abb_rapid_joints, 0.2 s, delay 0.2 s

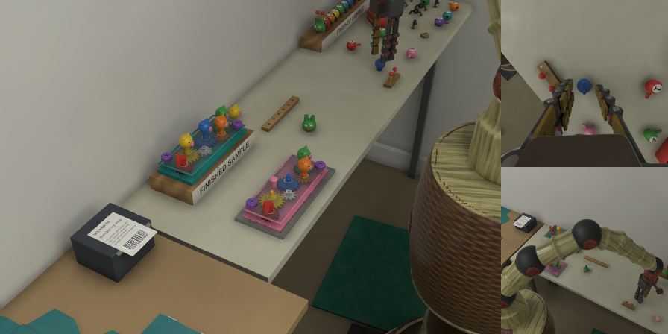R joints 63 44 13 79 2 46 -111, 358 -583 62, -1 1 -100, 73 -68 -1, 41. Torso joints 214. Base. Camera 247 1080 931, 23 -75 -62, -96 -28 -2
MoveAbsJ [62.8,43.6,13.2,78.7,1.6,45.8,-110.9], vmax, fine, tool0;
g_MoveTo 40.7;
Set_torso [213.7];
Set_base [0.0,0.0,0.0];

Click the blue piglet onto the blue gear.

MoveAbsJ [62.6,45.6,14.2,78.0,1.6,43.3,-109.7], vmax, fine, tool0;
